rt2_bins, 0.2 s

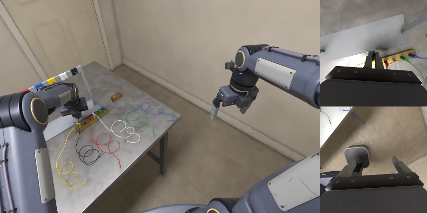R 366 -358 1069, 0 0 -100, 0 -100 0, 110. L 676 232 877, 28 14 -95, 20 -98 -8, 8. Camera 50 -21 1540, 65 -17 -74, -26 -97 0

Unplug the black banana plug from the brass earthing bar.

0 128 128 128 128 128 128 0 129 129 122 129 126 130 202
